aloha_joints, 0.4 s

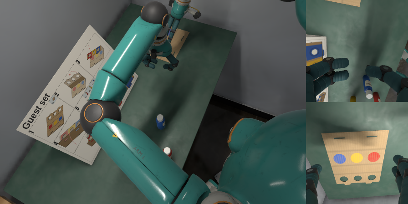R joints 117 39 -114 53 -54 59 90, 678 -139 117, 18 12 -98, -48 88 2, 126, tips 0 -75 146, 12 74 147, -12 74 147. L joints 103 39 -66 84 -89 97 -79, 520 47 171, -1 0 -100, -82 -57 1, 26, tips 0 22 129, 12 -21 130, -12 -21 130. Torso joints 445. Base. Camera 138 277 828, 39 -18 -90, -57 -82 -8
[1.793, 0.689, -1.148, 1.463, -1.553, 1.700, -1.373, 0.20, 0.000, 0.022, 0.129, 0.012, -0.021, 0.130, -0.012, -0.021, 0.130, 2.043, 0.682, -1.988, 0.929, -0.941, 1.038, 1.566, 1.00, 0.000, -0.075, 0.146, 0.012, 0.074, 0.147, -0.012, 0.074, 0.147, 0.445, 0.000, 0.000, 0.000]

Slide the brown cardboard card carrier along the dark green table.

[1.792, 0.692, -1.146, 1.467, -1.554, 1.699, -1.371, 0.21, 0.000, 0.022, 0.130, 0.012, -0.022, 0.130, -0.012, -0.022, 0.130, 2.030, 0.676, -1.990, 0.926, -0.946, 1.023, 1.569, 1.00, 0.000, -0.075, 0.146, 0.012, 0.074, 0.147, -0.012, 0.074, 0.147, 0.445, 0.000, 0.000, 0.000]
